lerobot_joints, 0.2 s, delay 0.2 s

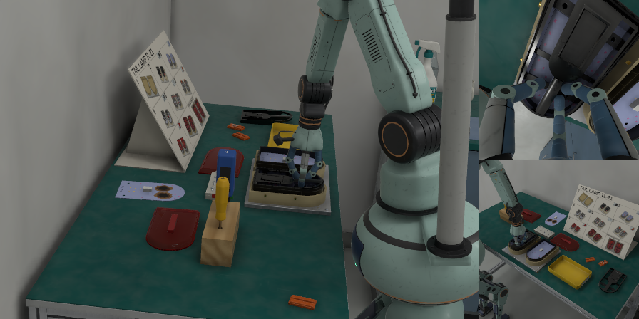R joints 50 23 135 27 20 16, 205 -253 65, 3 5 -100, -1 -100 -5, 24, tips 0 -34 146, 12 7 145, -11 7 145. Torso joints 275. Base. Camera 246 1487 871, 7 -91 -40, -99 -10 6
{"j1.pos": 50.0, "j2.pos": 22.6, "j3.pos": 135.0, "j4.pos": 26.9, "j5.pos": 20.2, "j6.pos": 15.7, "grip.pos": 17, "thumb_x.pos": 0.0, "thumb_y.pos": -33.6, "thumb_z.pos": 146.4, "index_x.pos": 11.7, "index_y.pos": 6.5, "index_z.pos": 145.3, "middle_x.pos": -11.0, "middle_y.pos": 6.8, "middle_z.pos": 145.5, "t1.pos": 275.2, "forward.pos": 0.0, "left.pos": 0.0, "turn_left.pos": 0.0}

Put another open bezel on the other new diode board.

{"j1.pos": 49.9, "j2.pos": 22.6, "j3.pos": 135.1, "j4.pos": 26.8, "j5.pos": 20.2, "j6.pos": 15.7, "grip.pos": 15, "thumb_x.pos": 0.0, "thumb_y.pos": -33.0, "thumb_z.pos": 147.1, "index_x.pos": 10.0, "index_y.pos": 6.0, "index_z.pos": 146.3, "middle_x.pos": -10.0, "middle_y.pos": 6.2, "middle_z.pos": 146.5, "t1.pos": 275.2, "forward.pos": 0.0, "left.pos": 0.0, "turn_left.pos": 0.0}
